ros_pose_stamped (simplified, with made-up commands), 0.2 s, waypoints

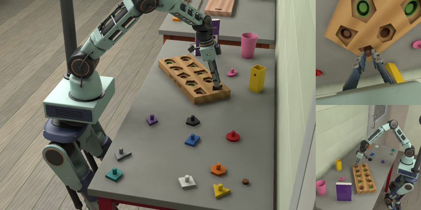R 540 286 981, 29 1 -96, -4 100 0, 21. Base. Camera 677 -1547 1949, -19 84 -52, 98 22 1
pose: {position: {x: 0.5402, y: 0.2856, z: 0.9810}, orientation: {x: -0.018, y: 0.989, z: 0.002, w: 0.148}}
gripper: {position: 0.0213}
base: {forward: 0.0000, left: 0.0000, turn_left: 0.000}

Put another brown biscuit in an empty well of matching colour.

pose: {position: {x: 0.5402, y: 0.2857, z: 0.9720}, orientation: {x: -0.018, y: 0.989, z: 0.002, w: 0.147}}
gripper: {position: 0.0193}
base: {forward: -0.0001, left: 0.0000, turn_left: 0.000}
